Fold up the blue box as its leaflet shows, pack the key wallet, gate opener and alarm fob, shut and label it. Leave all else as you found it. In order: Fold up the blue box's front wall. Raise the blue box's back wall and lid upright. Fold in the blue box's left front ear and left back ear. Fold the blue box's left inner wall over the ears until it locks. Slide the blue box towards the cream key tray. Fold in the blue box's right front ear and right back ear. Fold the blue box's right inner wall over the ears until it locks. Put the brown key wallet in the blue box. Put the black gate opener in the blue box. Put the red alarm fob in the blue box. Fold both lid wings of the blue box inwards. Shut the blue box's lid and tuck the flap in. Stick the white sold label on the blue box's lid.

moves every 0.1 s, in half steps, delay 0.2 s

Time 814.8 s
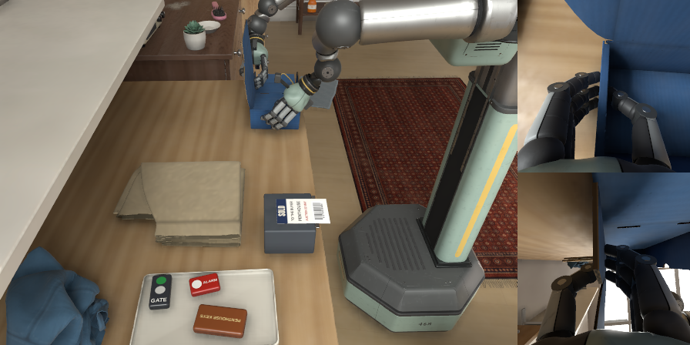C540 R492666572496554416600501495000t500492642i523508645m500507645r477506645e570583640 L504671520430571501505503600004t500510643i523488646m500489646r477489645e542575463

R483500434500494500500 L493498438500496500500
R482500432500496500500 L494498435500494500500
R483500434500496500500 L495500437500494500500
R483500434500494500500t500518491m500490496r500489495 L493500438500494500500e511480430
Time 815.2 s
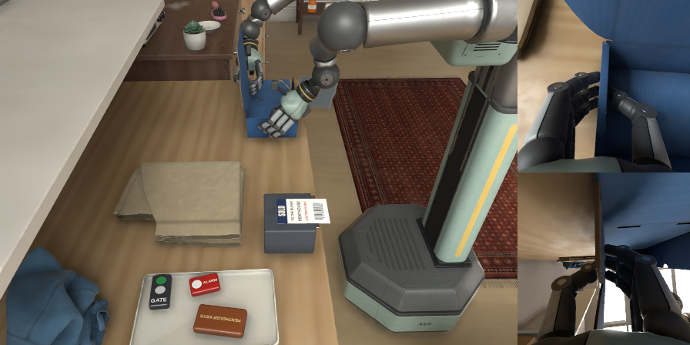C540 R487666559499554416600500499000t500492642i523508645m500507645r477506645e564584633 L502670507430572499502503600004t500510643i523488646m500489646r477489645e542572453

R481500434500494500500 L493500438500494500500e512476436
R481500434500494500500 L493500438500494500500e515482433
R483500435 L494500440500494500500e524504418
R485502439501496502500 L495502441497494499500e525514420
